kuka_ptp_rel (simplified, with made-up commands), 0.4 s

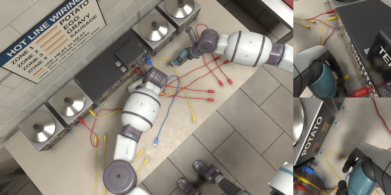R joints 74 67 -67 94 -85 60 -63, 712 -349 87, 21 87 -45, 5 -47 -88, 12, tips 24 35 133, 26 81 135, 9 54 93. L joints 98 1 -101 69 -119 87 -10, 797 -167 41, 32 -34 -88, -5 -94 35, 0, tips 25 -48 132, 27 -73 136, 9 -57 78. Torso joints 501. Base. Camera 539 7 1260, 13 -12 -98, -73 -68 -2

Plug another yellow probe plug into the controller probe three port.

R: PTP_REL {A1 0.01, A2 0.01, A3 0.00, A4 0.05, A5 -0.02, A6 0.00, A7 0.04}
R: GRIP(12.2)
L: PTP_REL {A1 -0.12, A2 -1.48, A3 0.30, A4 -4.39, A5 0.41, A6 -0.95, A7 -2.29}
